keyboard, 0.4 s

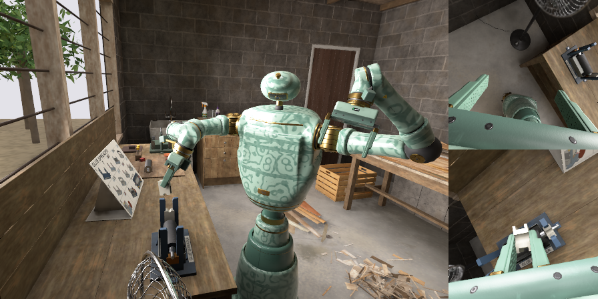R -197 365 827, -45 89 -10, 8 16 98, 21. L 346 174 695, -33 91 -26, -84 -16 52, 110. Base. Camera 616, 1 27 96, 100 -4 0

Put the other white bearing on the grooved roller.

R> d34 r4 s85 i5 q10 j6 x21
